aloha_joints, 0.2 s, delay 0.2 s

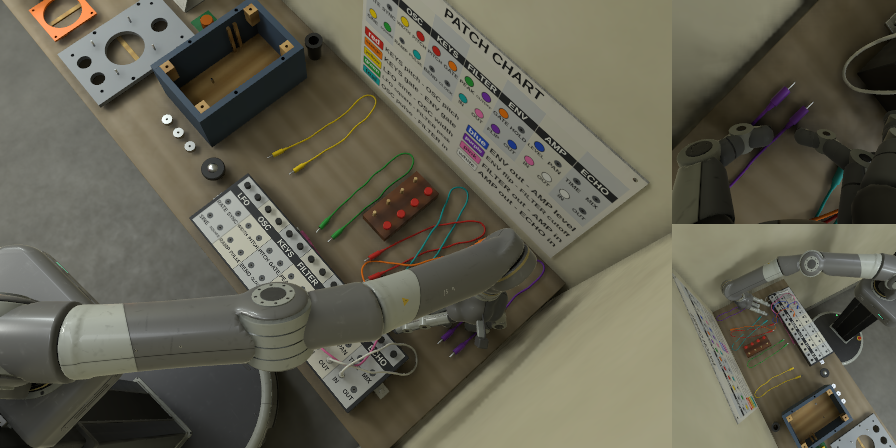R joints 49 87 43 34 151 -97 62, 593 -482 10, -26 -8 -96, -56 82 8, 25, tips 0 -25 158, 30 125 157, 0 23 160, -30 125 157. Torso joints 874. Base. Camera 311 -425 1184, 23 22 -95, 66 -75 -2
[0.858, 1.512, 0.756, 0.600, 2.642, -1.686, 1.090, 0.17, 0.000, -0.025, 0.158, 0.030, 0.125, 0.157, 0.000, 0.023, 0.160, -0.030, 0.125, 0.157, 0.874, 0.000, 0.000, 0.000]

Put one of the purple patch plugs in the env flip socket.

[0.876, 1.552, 0.852, 0.589, 2.546, -1.706, 1.111, 0.17, 0.000, -0.025, 0.158, 0.030, 0.124, 0.157, 0.000, 0.024, 0.160, -0.030, 0.125, 0.157, 0.877, 0.000, 0.000, 0.000]
